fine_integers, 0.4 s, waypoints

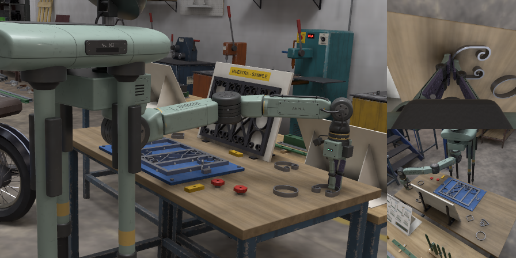R 736 -435 860, 0 0 -100, -99 13 0, 4. Base. Camera -737 -1017 1359, 76 61 -22, 63 -78 4
73639,-43477,86025,20738,-23593,-4,385,0,0,0

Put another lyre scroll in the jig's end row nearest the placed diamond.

72560,-41188,91462,20579,-23633,-4,0,5,0,0
